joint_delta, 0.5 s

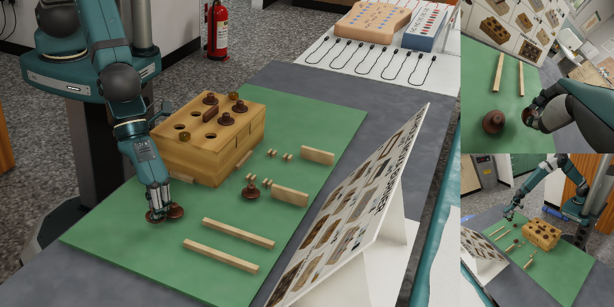R joints -54 39 93 10 0, 431 528 70, 0 0 -100, 60 80 0, 11, tips 15 34 125, 24 59 126, 6 60 125. Torso joints 529. Base. Camera 1053 968 664, -77 -36 -53, -44 90 3

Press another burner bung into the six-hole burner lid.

R459344596565500489t501508498i499495499m500496499 B500500500
